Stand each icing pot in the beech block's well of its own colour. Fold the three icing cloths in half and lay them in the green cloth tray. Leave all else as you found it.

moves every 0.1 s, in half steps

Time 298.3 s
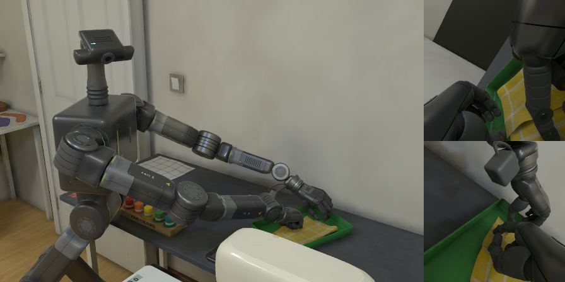C520 R569708573517597516572477565000t533578594i529610621m505540564r490537559l478537555e480644510 L600702588545590499437532571020t515471624i521436625m504435625r488435622l472433609e494646629

R496500499
hold
R496500499
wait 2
L497496499
Ri499499500
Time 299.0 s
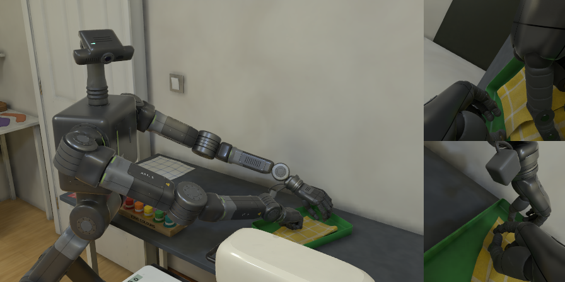C520 R568709573518597516572476565000t533578594i529611621m505540564r490537559l478537555e480644510 L600702588545590499437532571020t515471624i521436625m504435625r488435622l472433609e494645629

hold
hold
Ri500498501 L497490499
R497500499 L497486499
L497482499
R497498499 L497484499
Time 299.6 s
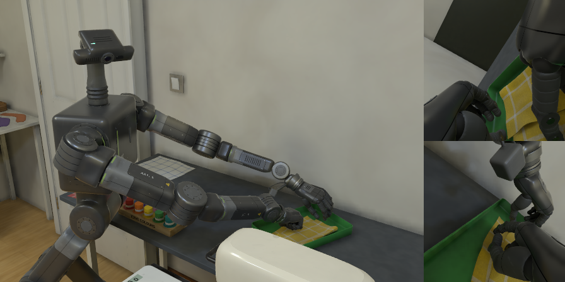C520 R569709573518597516572476565000t533578594i529611621m505540564r490537559l478537555e480644510 L601701588545590499437532571021t515471624i521436625m504435625r488435622l472433609e494645630

hold
Ri500497501
R496500499
L496496499
hold
hold
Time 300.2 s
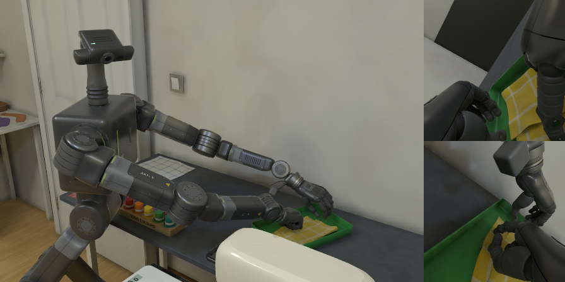C520 R569709573518597516572476565000t533578594i529610621m505540564r490537559l478537555e480644510 L601700588545590499437532571021t515471624i521436625m504435625r488435622l472433609e494645631

L494502494
L492508490
Ri500497502 L492506490
hold
hold
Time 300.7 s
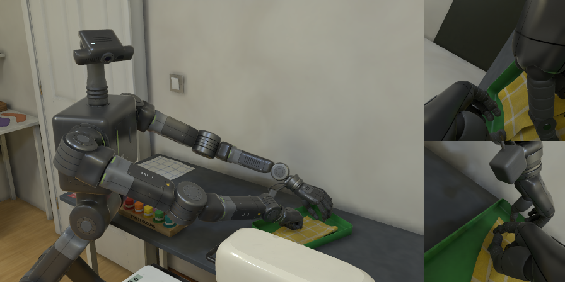C520 R569709573518597516572476565000t533578594i529610622m505540564r490537559l478537555e480644510 L600701586545589499437532571021t515471624i521436625m504435625r488435622l472433609e494645630

hold
R497500499
Ri500497501 L497500499
L497502499
Ri500497500
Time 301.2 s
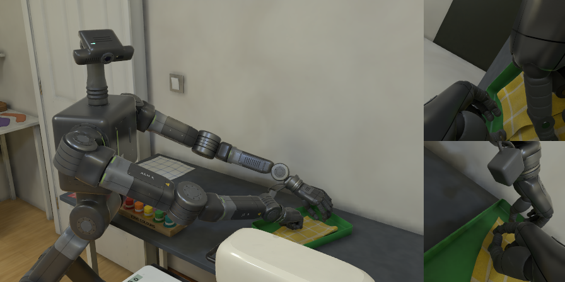C520 R569709573518597516572476565000t533578594i529610622m505540564r490537559l478537555e480644510 L600702586545590499437532571021t515471624i521436625m504435625r488435622l472433609e494646630

R495498498 L496500499
hold
hold
R497500499i499498501 L497498499
L497500499
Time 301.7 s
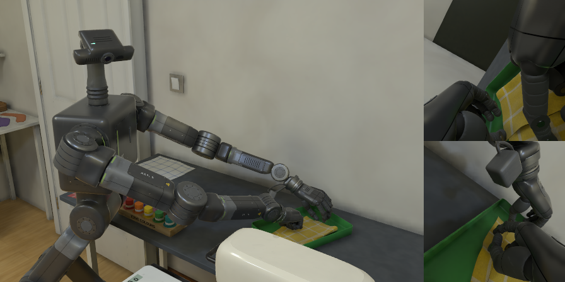C520 R569709573518597516572476565000t533578594i529609621m505540564r490537559l478537555e480644510 L600702587545590499437532571020t515471624i521436625m504435625r488435622l472433609e494646630

hold
L496500499
R497498499 L494500502
L494500506t501500500
L493500509
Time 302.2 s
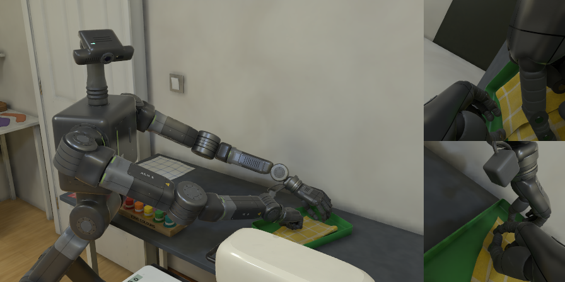C520 R569709573518597516572476565000t533578594i529609621m505540564r490537559l478537555e480644510 L599703587545589499437532571019t515469624i521436625m504435625r488435622l472433609e493646630

R497500499 L492498507
L492498507
L492498507t500503501
L492500507
Ri500499501 L492498507
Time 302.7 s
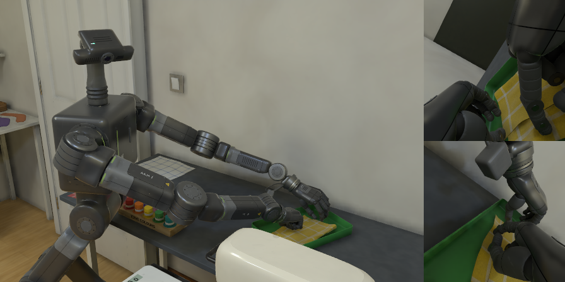C520 R569709573518597516572476565000t533578594i529609621m505540564r490537559l478537555e480644510 L598703589545589499437532571018t515468624i521436625m504435625r488435622l472433609e492647634

L493498509t501504501
R497498499 L493500509
L494500506t501504501
Ri500498500 L494498506t501505501
R496500499 L492498507
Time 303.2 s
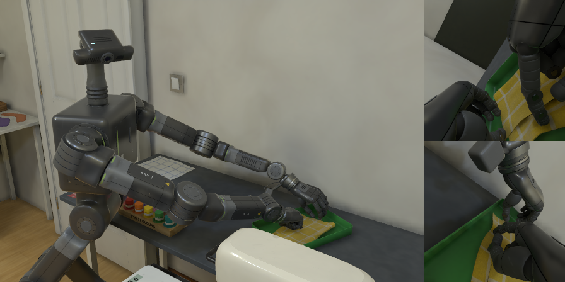C520 R569709573518597516572476565000t533578594i529610621m505540564r490537559l478537555e480644510 L597702592545589499437532571019t515470624i521436625m504435625r488435622l472433609e491647637

L492500507
Lt500505501
R497498499i500497501
L496500499
hold
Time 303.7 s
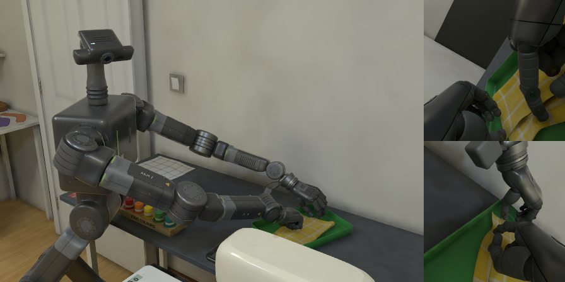C520 R568709573518597516572476565000t533578594i529610621m505540564r490537559l478537555e480644510 L597702593545589499437532571020t515470624i521436625m504435625r488435622l472433609e491648638

hold
hold
R494500496
R492498494 Lt501506501
R491498493
R491500493i500497502
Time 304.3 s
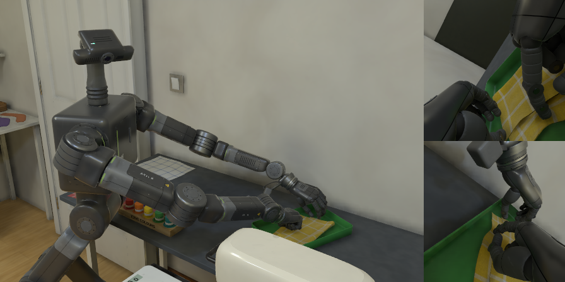C520 R567709572518597516572476565000t533578594i529610621m505540564r490537559l478537555e480644508 L597702593545589499437532571020t515471624i521436625m504435625r488435622l472433609e491648639

R491500493i499497502
R491498493
R491500493
R492500494
Ri500495501
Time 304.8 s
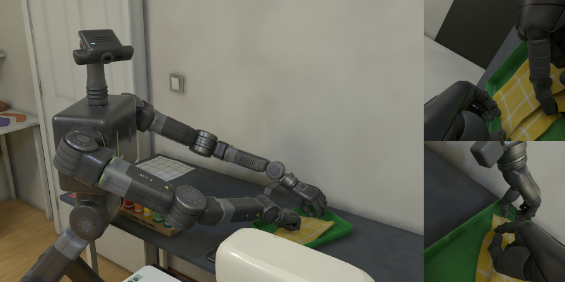C520 R566709571518597516572476565000t533578594i528611621m505540564r490537559l478537555e480645505 L596702593545589499437532571020t515471624i521436625m504435625r488435622l472433609e491648639

hold
R497500497
hold
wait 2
Lt501505500
L499502496504498501500t501507500i500498500m500498500r500498500l500498500
